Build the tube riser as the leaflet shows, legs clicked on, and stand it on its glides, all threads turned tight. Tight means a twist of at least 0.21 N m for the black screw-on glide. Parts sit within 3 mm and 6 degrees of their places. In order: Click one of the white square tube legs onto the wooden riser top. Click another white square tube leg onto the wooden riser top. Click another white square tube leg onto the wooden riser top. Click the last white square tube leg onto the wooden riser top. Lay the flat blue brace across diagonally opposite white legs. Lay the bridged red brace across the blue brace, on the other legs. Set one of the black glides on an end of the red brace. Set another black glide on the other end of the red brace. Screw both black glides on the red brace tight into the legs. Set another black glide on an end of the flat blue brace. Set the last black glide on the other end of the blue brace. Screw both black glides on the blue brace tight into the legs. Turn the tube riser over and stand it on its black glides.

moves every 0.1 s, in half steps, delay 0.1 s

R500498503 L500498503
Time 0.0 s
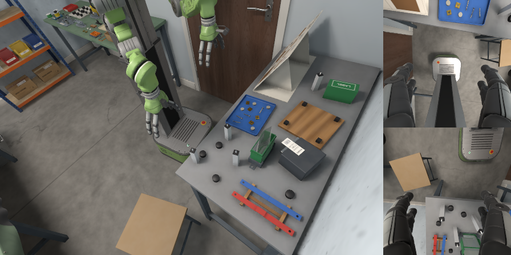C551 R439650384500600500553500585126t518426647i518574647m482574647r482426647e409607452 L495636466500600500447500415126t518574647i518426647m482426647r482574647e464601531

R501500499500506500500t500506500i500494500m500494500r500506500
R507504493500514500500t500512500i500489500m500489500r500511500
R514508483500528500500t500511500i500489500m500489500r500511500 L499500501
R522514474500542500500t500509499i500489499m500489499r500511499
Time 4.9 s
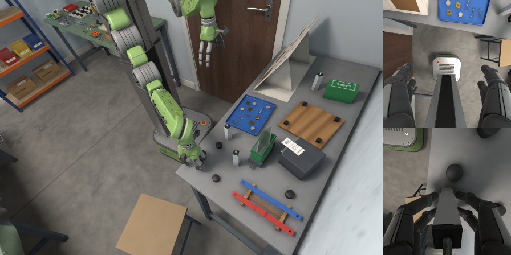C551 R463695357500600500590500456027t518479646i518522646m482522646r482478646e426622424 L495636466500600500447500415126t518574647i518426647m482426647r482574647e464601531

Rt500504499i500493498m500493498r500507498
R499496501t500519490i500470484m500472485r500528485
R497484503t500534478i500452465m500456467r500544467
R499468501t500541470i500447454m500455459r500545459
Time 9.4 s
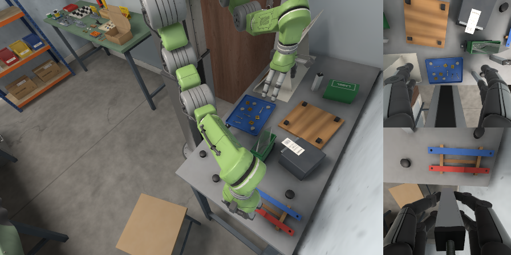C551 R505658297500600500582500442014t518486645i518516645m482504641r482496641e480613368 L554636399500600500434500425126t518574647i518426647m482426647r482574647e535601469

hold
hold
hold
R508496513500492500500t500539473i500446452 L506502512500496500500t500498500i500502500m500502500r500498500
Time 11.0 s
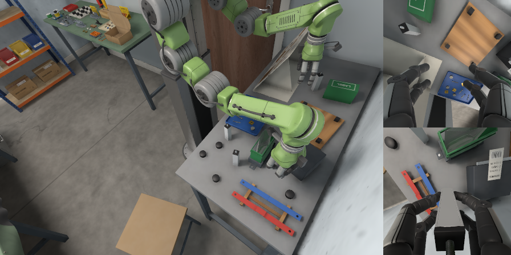C551 R548662330501600500580499560014t518486645i518516645m482504641r482496641e495614384 L593652430499600500479499402070t518547647i518461647m482461647r482539647e539612479

R589510575501422498500 L580526574501468498500t500491500i500511500m500511500r500489500
R589510575501422498500 L575526567501470498500t500490500i500505500m500505500r500495500
R589514575501422498500 L568528560501472498500t500488500i500504500m500504500r500496500
R589516575501422498500 L553528550501478498500t500495500
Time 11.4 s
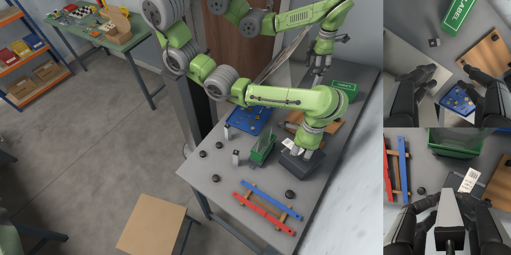C551 R567665346500600501536499593014t518486645i518516645m482504641r482496641e504612388 L610658444499600500501500400048t518536647i518472647m482472647r482528647e545614479

R588518574501424498500 L538524536500484497500t500489497i500520494m500520494r500480494
R583522573501424498500 L519518521500492497500t500497500i500501500m500501500r500499500
R580530571501424498500 L506512509501496498500t500490498i500511497m500511497r500489497
R574542565501424498500 L499506502t500500501i500491502m500491502r500509502
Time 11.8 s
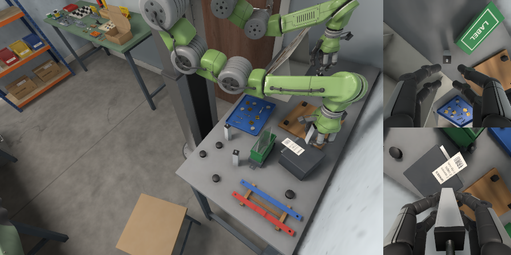C551 R585670361499600502482498598014t518486645i518516645m482504641r482496641e516608391 L617663451500600499511499401029t518526646i518481645m482481645r482519645e547617480

R564552555501430498500
R547556541501442498500
R532552527501456496500
R515540513501474496500
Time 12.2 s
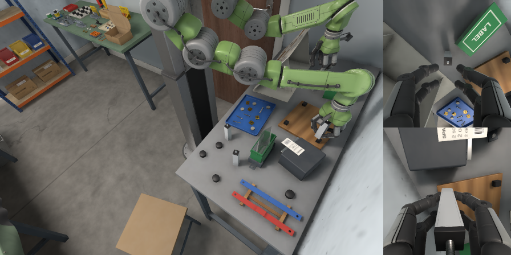C551 R597679371497600502443497582014t518486645i518516645m482504641r482496641e526603393 L617663451500600500512500401034t518526646i518475646m482475646r482525646e547617480

R503526502500488497500
R498510499
hold
hold
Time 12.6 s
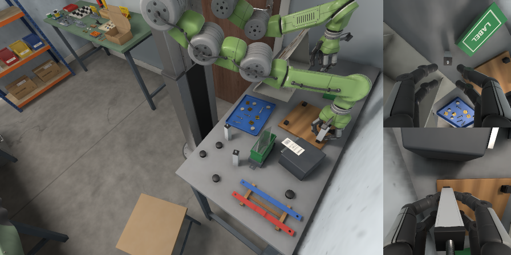C551 R599685373498600502432497574014t518486645i518516645m482504641r482496641e529602393 L617663451500600500512500401036t518526646i518474646m482474646r482526646e547617480

hold
hold
R496498499
R493498495 L496496499
hold
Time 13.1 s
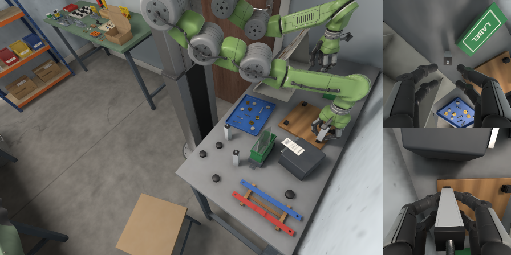C551 R599685373499600502433498574014t518486645i518516645m482504641r482496641e528602393 L617663451500600500512500401036t518526646i518474646m482474646r482526646e547617480

hold
hold
R497500500 L497506500
R499502502 L496514499
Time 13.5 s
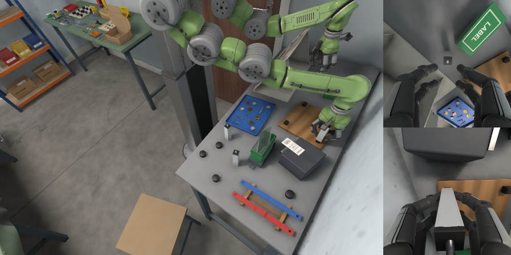C551 R599685372499600502433498574014t518486645i518516645m482504641r482496641e528602393 L617663451500600500512500401036t518526646i518474646m482474646r482526646e547617480

R499504504 L496526499
R499504504 L497536498
R498508503 L497544498
R499508502501498498500 L497546498498502499500
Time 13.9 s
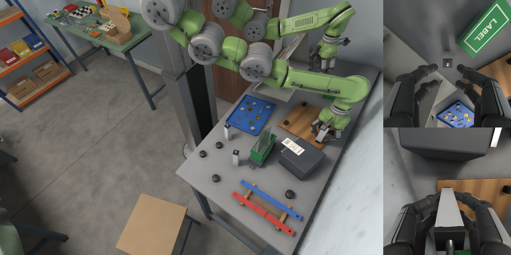C551 R600687373499600502433498574014t518486645i518516645m482504641r482496641e529602393 L617671450500600500512500401036t518526646i518474646m482474646r482526646e546620480

R496512502 L496542499
R496512499 L496532499
R496510499 L497518500
R497506500 L497510500
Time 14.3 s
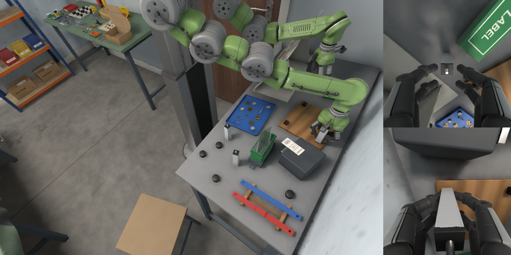C551 R600690373499600502432498573014t518486645i518516645m482504641r482496641e530601393 L616678450500600499511499401036t518526646i518474646m482474646r482526646e545623480

Rt500538474i500446451
hold
hold
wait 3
R494496501
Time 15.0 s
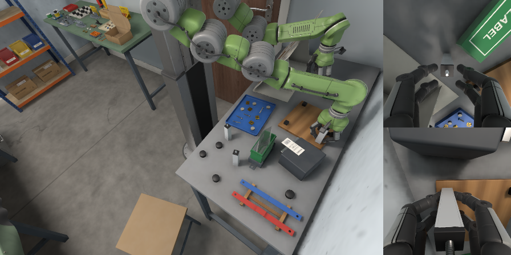C551 R600690373499600502432498573014t518486645i518516645m482504641r482496641e531601393 L616679450500600499511499401036t518526646i518474646m482474646r482526646e545623481

hold
hold
hold
R496502502 Lt500498500i500502500m500502500r500498500
R497508500 L498496499t500492500i500508500m500508500r500492500
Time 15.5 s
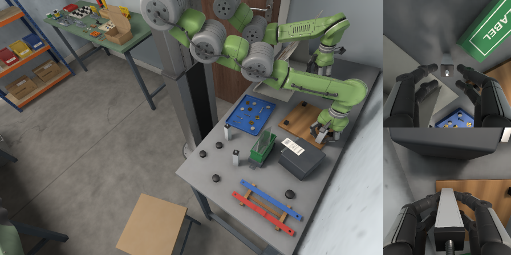C551 R600690373499600502432498573014t518486645i518516645m482504641r482496641e530602393 L616679450500600499511499401036t518526646i518474646m482474646r482526646e545623481

R497516500 L498498499t500488500i500511500m500511500r500489500
R497522500 Lt500488500i500511500m500511500r500489500
R494524501 L497500500t500496498i500506498m500506498r500494498
R492526501t500538473i500446455e522468493 Lt500481490i500530485m500527486r500473486
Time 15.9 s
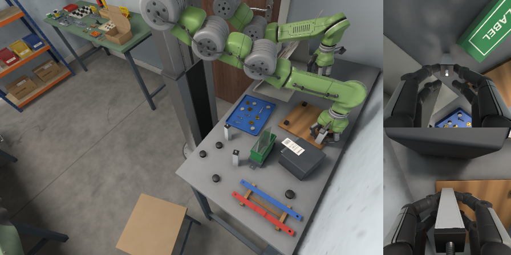C551 R600692373499600502432498574014t519487644i518517645m482504641r482496641e533598392 L616678450500600499511499401019t518516647i518481647m482483646r482517646e545623480

Re512482496 Lt500466477i500548464m500544467r500456467
Lt500459471i500553454m500546459r500454459
Lt500461471m500540464r500460464
Lt500460471i500554454m500540464r500460464
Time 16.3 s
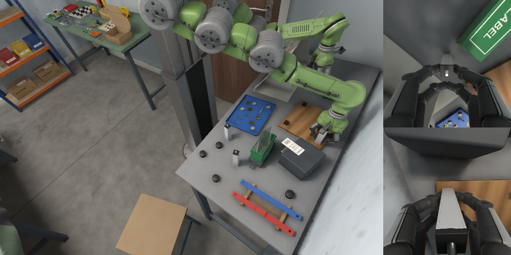C551 R600692373499600501432498574014t519487643i518518645m482504641r482496641e537592391 L616678450500600499511499401014t518514645i518484645m482496640r482504640e546623480

Lt500461472
hold
hold
L504500498
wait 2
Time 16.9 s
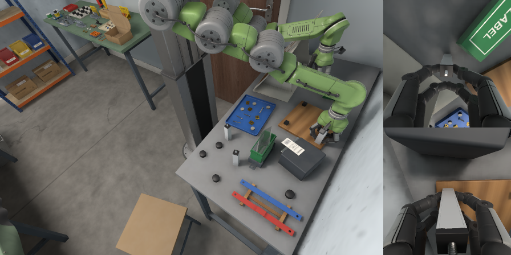C551 R600692373499600501432498574014t519487643i518518645m482504641r482496641e537592391 L616678450500600499511499401014t518514644i518483645m482496640r482504640e546623480

hold
R493518503e479540505 L502490497502496501500
R493512503e466560510 L502480494502492501500
R492504501e464560509 L498472489503482500500
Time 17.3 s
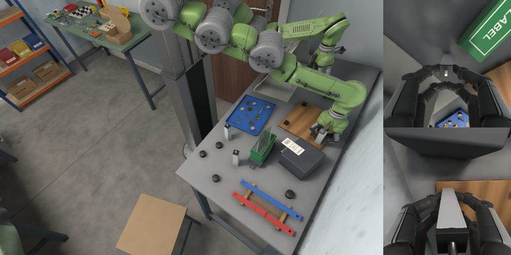C551 R600692373499600501432498574014t519487643i518518645m482504641r482496641e534598392 L617677450500600500513500401014t518514644i518483645m482496640r482504640e547622480

R493496503e473542508 L489470485500470500500
R493490503 L482472480500452500500
R494486501 L476478476500438500500
L475482470501428498500
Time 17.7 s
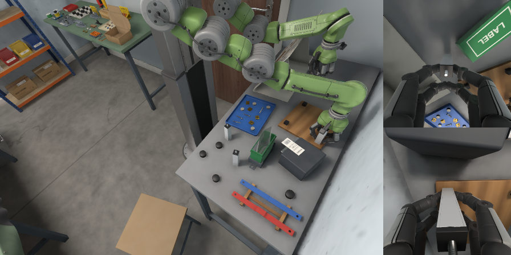C551 R600692373499600502432497573014t519487644i518517645m482504641r482496641e530604393 L615672446500600500538500407014t518514644i518483645m482496640r482504640e546622479

L473486469501424498500
L474488467500422500500
R497496500 L474490467500422500500
L476488468500422500500
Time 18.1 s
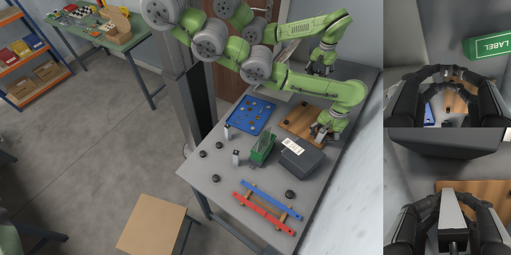C551 R600691373499600502432498573014t519487644i518517645m482504641r482496641e530604393 L610669440500600500580500440014t518514644i518483645m482496640r482504640e545623478

L476488468498422499500
L474488467498422499500
L474490467500424500500
L474488467500422500500
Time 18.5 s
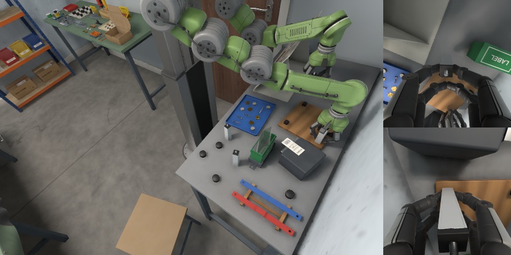C551 R600691373499600502432498573014t519487644i518517645m482504641r482496641e530604393 L605667433500600500600500491014t518514644i518483645m482496640r482504640e544625476

L476488468501424498500
L475492470500426500500
L477492469500430500500
L480498476500442500500t500461474i500554453e501500491
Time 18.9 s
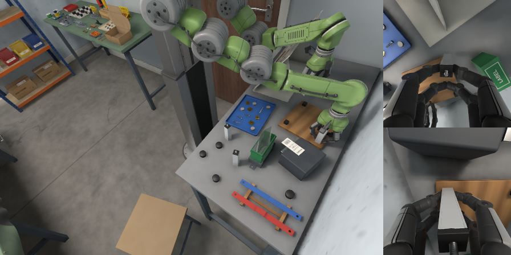C551 R600691373499600502432498573014t519487644i518517645m482504641r482496641e530604393 L601666427501600501590499543014t518514644i518483645m482496640r482504640e545627474

L484504481500456500500e500498493
L488508489500474500500
L493506495500486500500
L497504500
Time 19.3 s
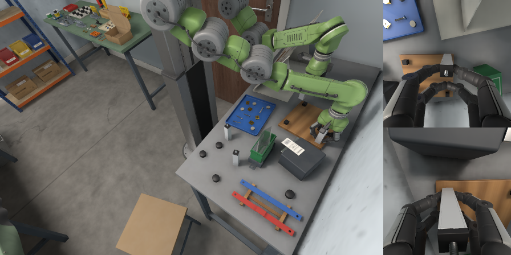C551 R600691373499600502432498573014t519487644i518517645m482504641r482496641e530604393 L598667423500600501576499565014t518514645i518484645m482496640r482504640e544626473

hold
hold
hold
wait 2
L493496503
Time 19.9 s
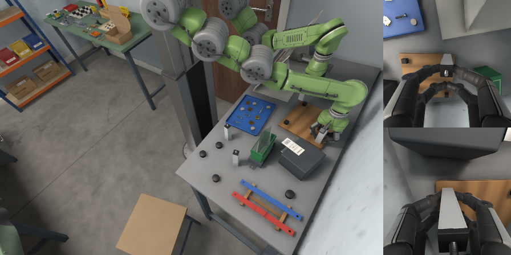C551 R600691373499600502432498573014t519487644i518517645m482504641r482496641e530604393 L598667423500600501574499567014t518514645i518484645m482496640r482504640e544627473

hold
hold
hold
R493496503
R491496506
